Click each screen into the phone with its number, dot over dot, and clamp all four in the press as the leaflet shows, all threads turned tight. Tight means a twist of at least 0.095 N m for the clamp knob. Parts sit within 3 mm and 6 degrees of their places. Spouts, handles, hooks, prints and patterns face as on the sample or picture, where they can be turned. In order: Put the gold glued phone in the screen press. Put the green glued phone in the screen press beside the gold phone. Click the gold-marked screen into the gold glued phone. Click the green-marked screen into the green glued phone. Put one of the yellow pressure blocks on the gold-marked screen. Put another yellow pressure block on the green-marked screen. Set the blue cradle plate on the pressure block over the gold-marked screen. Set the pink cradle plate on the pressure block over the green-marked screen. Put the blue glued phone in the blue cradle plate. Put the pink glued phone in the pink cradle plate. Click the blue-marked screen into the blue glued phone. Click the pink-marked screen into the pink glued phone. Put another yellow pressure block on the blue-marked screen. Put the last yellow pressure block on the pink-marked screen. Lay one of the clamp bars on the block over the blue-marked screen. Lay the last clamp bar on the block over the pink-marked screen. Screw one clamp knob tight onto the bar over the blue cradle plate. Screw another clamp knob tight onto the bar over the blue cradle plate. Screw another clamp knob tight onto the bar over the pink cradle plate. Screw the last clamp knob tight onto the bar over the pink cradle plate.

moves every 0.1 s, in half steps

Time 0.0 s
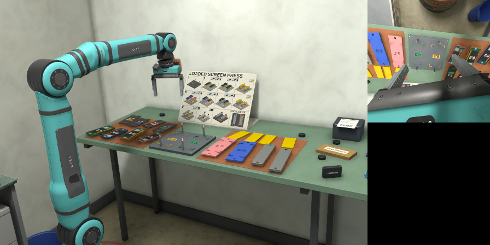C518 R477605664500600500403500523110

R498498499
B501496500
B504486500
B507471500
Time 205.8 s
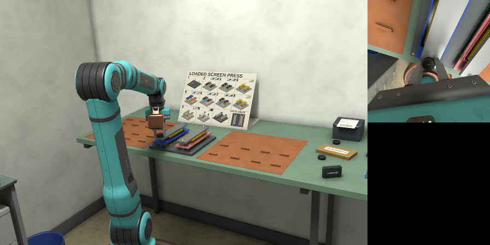C518 R462653670500600500600500497031

hold
R501498498500504500500
hold
hold
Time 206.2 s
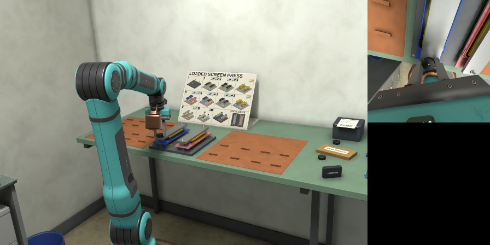C518 R462653670500600500600500490031

R501498498500470500510
R501498498500438500509
R499498497500402500500
R499498497500382500500
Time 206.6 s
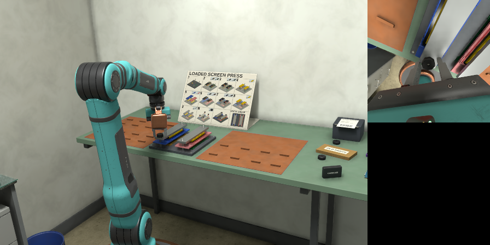C518 R462653670500600500598500521041

R499496497500370500500
R501496498500364500500
R501498498501362498500
R501498498501362498500
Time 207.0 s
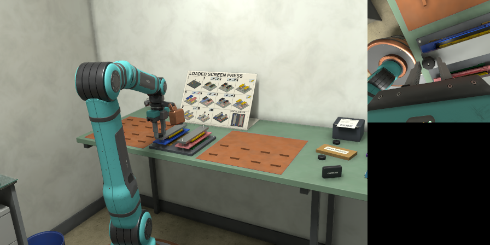C518 R463653669500600500552500585040

R499498497501364498500
R498498499500364500500
R498498499500364500500
R501498498500364500500
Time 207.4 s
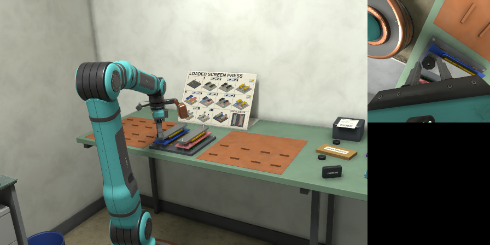C518 R462653670500600500472500596040

R501498498502364501500
R499498497502364501500
R499498497500362500500
R499498497500362500500
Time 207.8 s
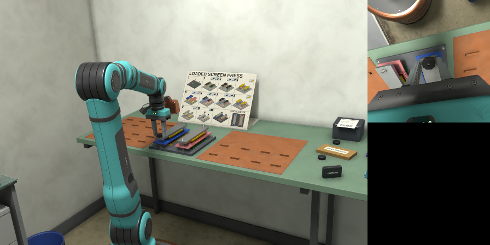C518 R462653669500600500410500544040

R501498498500362500500
R501498498499364502500
R501498498500364500500
R500498500500364500500
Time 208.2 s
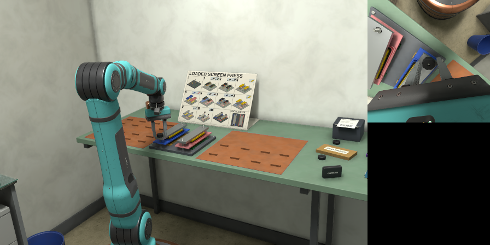C518 R462653669500600500407500462040

R500498500500364500500
R501498498499364502500
R499498497499364502500
R499498497499370502500
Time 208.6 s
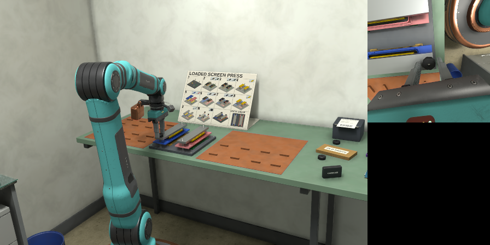C518 R462653669500600500466500406040

R499498497500410500500
R500498500500454500500
hold
R500498500500498500486
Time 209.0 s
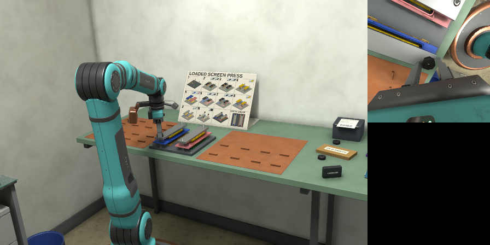C518 R462653670500600500506500400040

hold
hold
hold
R501498498500508500500
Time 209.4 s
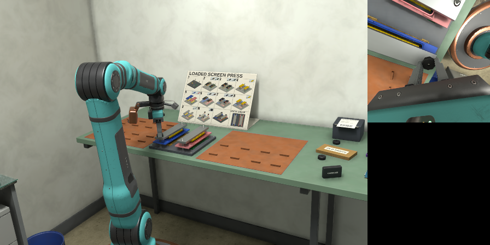C518 R462653669500600500506500400029

R501498498500546500495
R501498498500590500500
R501498498500620500500
R501498498500630500500
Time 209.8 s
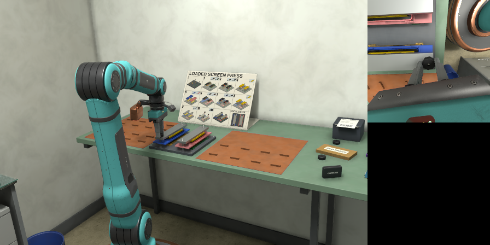C518 R462653669500600500455500411029

R501498498500632500500
R501498498500628500500
R501498498500602500500
R501498498500572500500
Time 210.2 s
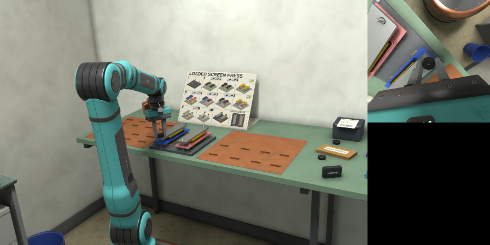C518 R462653669500600500408500461032

R500498500500540500500
R500498500501520498500
R500498500501506498492
hold
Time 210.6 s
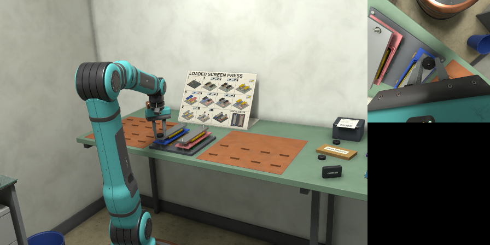C518 R462653669500600500404500472031

hold
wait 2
R501498498500502500511
hold
hold
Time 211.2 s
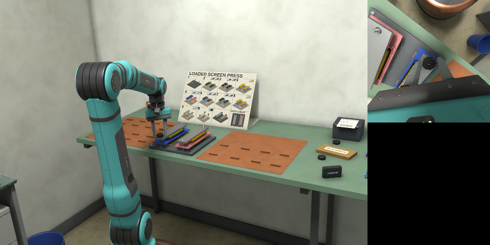C518 R463653669500600500404500473042

hold
R499488497
R501470498
R515446494
R537424485
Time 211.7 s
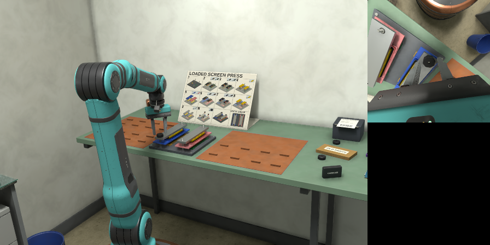C518 R463649669500600500404500473042

R568422475
R594432467
R613454460
R623474456
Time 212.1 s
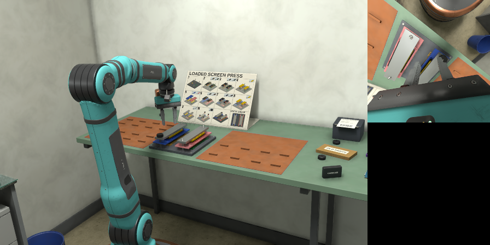C518 R477637664499600500404499473042

R628488453
R630496454
R630502454
R630502454
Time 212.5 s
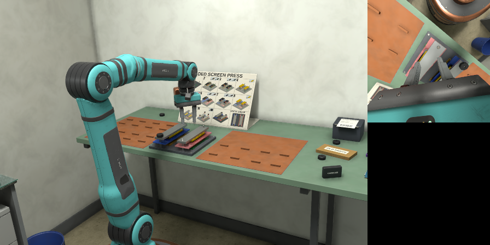C518 R500636657499600500404499473042

R630504454501498498500
R630502454
R630504454
R630502454
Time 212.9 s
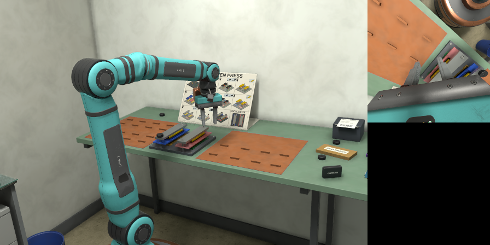C518 R523636649499600501404499472042

R628504453
R630502454
R630504454
R630504454
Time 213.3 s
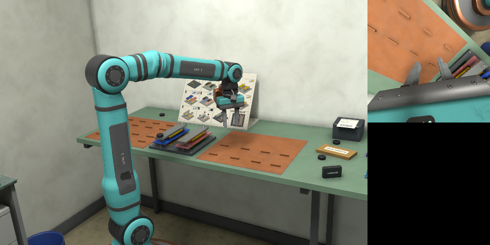C518 R545637641499600501404499472042

R628504453
R628504453499498497500
R630502454
R629502456
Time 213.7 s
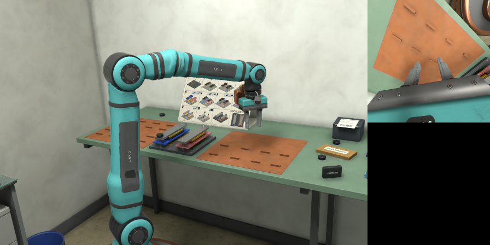C518 R568638633499600501404500472042

R629502456
R628502455
R628502455
R628502455
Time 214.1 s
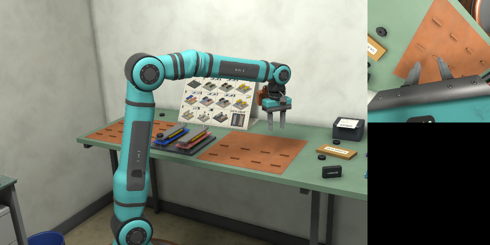C518 R591638626500600501404500471042

R628504455
R626508454
R624514454
R623524456
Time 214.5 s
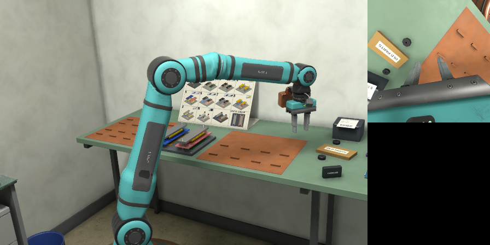C518 R614640618500600501404500472042

R613542460498498499500
R595562465
R565570476
R535562484
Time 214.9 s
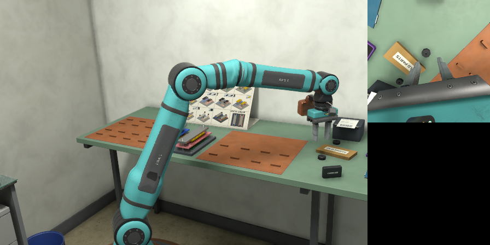C518 R632650612499600500404499471042

R513542494501500498500
R501520498
hold
hold
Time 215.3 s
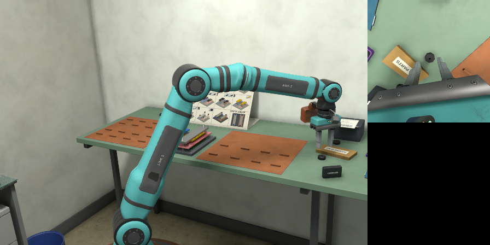C518 R633656611500600500404500471042

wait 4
R496496499
hold
hold
R495510502
R494524506500502500500
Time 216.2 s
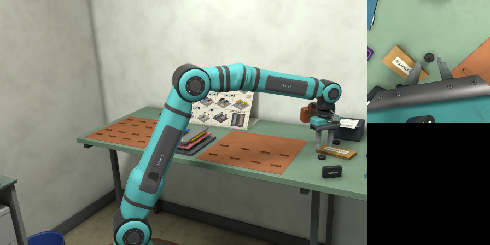C518 R633657612500600500404500471042

R492538510
R495540509
R496536507500502500500
R497532503
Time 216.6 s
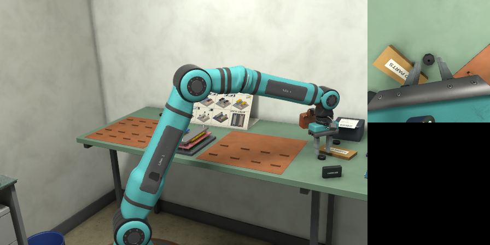C518 R632664613500600500404500472042

R496530499
R497526497
hold
R498504499
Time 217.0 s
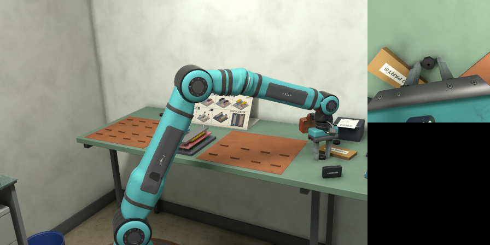C518 R632668613500600500404500472042

hold
hold
R498498499500500500483
hold
hold
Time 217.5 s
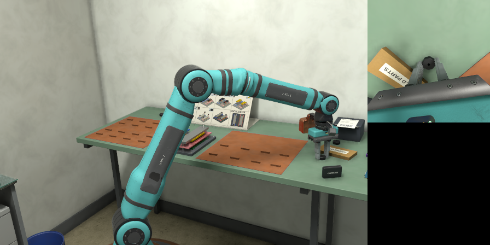C518 R632668613500600500404500472029

hold
R498496499501500498495
hold
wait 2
R499478497
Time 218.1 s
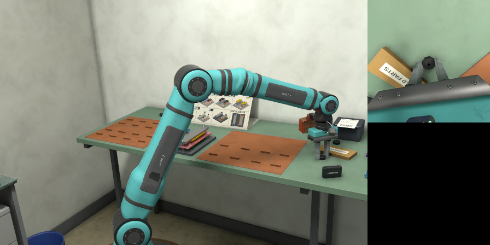C518 R632668613500600500404500472029

R496456499
R490422503500496500500
R480398510500492500500
R462386523500482500500
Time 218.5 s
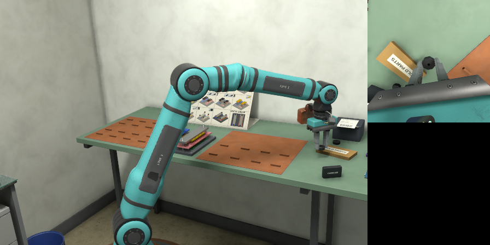C518 R630655615500600500405500469029

R442390535500474500500
R424408550500464500500
R410432560500460500500
R405456562499456502500
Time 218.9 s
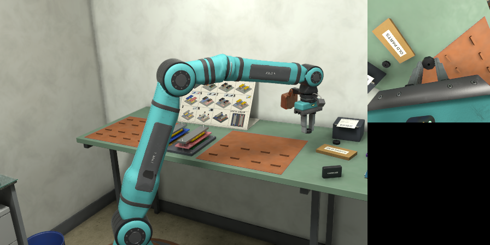C518 R617640623501600500414501450029

R402470564499456502500
R400484563501454503500
R400490565502454501500
R400494565502454501500
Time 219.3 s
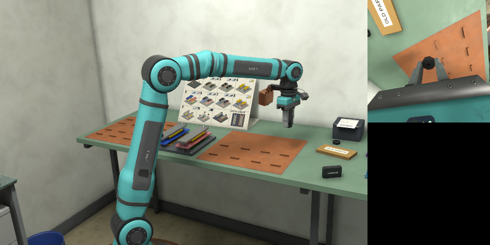C518 R600638635500600500431500428029

R401494566500454500500
R402496564500456500500
R400494563502456501500
R400494563502454501500
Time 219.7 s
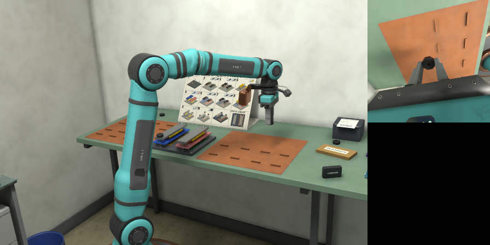C518 R583638646501600500453500412029

R400494565501454503500
R401496566499454502500
R400496565499456502500
R400494563500454500500
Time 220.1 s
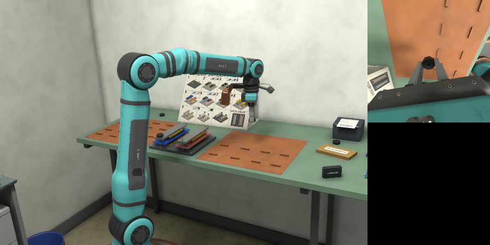C518 R566637658500600499480499402029

R400494563502454501500
R402494564502454501500
R402496564502456501500
R401494566500454500500
